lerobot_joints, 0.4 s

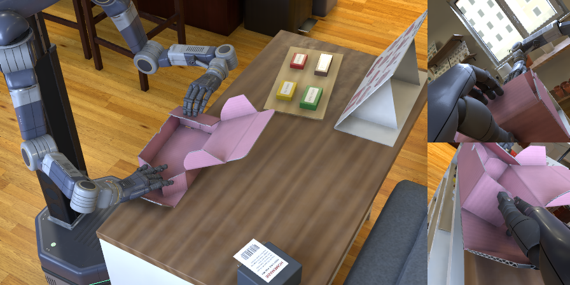R joints 43 24 -19 74 69 -96 -83, 478 -226 -4, 13 38 -92, 36 85 40, 1, tips 57 103 74, 23 145 95, 0 94 123, -30 128 112, -41 123 83. L joints 23 26 -18 75 91 -95 -81, 469 62 91, 3 -71 -70, -3 70 -71, 68, tips 14 5 125, 21 -77 125, 4 -80 125, -12 -76 122, -27 -78 109. Torso joints 605. Base. Camera 1286 -1171 1320, -38 63 -68, 87 48 -4
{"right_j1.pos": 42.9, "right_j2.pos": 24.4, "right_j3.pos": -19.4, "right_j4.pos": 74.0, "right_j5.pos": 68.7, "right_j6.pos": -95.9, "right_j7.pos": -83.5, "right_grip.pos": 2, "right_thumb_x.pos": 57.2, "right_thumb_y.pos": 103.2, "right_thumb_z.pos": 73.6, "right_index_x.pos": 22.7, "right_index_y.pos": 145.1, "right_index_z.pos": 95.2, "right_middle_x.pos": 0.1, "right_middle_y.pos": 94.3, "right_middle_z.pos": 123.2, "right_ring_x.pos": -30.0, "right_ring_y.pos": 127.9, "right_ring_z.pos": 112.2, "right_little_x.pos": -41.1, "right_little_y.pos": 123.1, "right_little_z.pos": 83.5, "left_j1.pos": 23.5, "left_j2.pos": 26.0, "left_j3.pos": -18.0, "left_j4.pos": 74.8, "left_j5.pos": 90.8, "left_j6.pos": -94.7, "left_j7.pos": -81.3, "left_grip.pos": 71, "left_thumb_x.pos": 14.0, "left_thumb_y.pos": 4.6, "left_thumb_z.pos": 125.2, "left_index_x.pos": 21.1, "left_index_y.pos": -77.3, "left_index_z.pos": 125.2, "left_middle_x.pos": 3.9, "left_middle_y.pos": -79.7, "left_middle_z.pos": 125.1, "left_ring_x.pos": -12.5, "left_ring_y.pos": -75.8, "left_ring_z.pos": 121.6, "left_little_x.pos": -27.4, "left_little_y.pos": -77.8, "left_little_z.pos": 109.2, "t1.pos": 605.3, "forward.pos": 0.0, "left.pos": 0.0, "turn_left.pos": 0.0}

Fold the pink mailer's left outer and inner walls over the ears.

{"right_j1.pos": 42.7, "right_j2.pos": 24.4, "right_j3.pos": -19.3, "right_j4.pos": 74.0, "right_j5.pos": 68.7, "right_j6.pos": -95.9, "right_j7.pos": -83.5, "right_grip.pos": 0, "right_thumb_x.pos": 56.9, "right_thumb_y.pos": 103.3, "right_thumb_z.pos": 74.6, "right_index_x.pos": 27.3, "right_index_y.pos": 143.4, "right_index_z.pos": 97.0, "right_middle_x.pos": 0.3, "right_middle_y.pos": 81.8, "right_middle_z.pos": 124.3, "right_ring_x.pos": -32.4, "right_ring_y.pos": 126.7, "right_ring_z.pos": 112.6, "right_little_x.pos": -34.7, "right_little_y.pos": 124.0, "right_little_z.pos": 83.3, "left_j1.pos": 23.5, "left_j2.pos": 26.1, "left_j3.pos": -18.1, "left_j4.pos": 74.7, "left_j5.pos": 90.4, "left_j6.pos": -94.7, "left_j7.pos": -81.2, "left_grip.pos": 63, "left_thumb_x.pos": 14.8, "left_thumb_y.pos": -0.3, "left_thumb_z.pos": 126.3, "left_index_x.pos": 21.1, "left_index_y.pos": -75.8, "left_index_z.pos": 125.2, "left_middle_x.pos": 3.8, "left_middle_y.pos": -78.8, "left_middle_z.pos": 125.1, "left_ring_x.pos": -12.5, "left_ring_y.pos": -74.8, "left_ring_z.pos": 121.6, "left_little_x.pos": -27.4, "left_little_y.pos": -76.8, "left_little_z.pos": 109.2, "t1.pos": 604.7, "forward.pos": 0.2, "left.pos": -0.1, "turn_left.pos": 0.0}
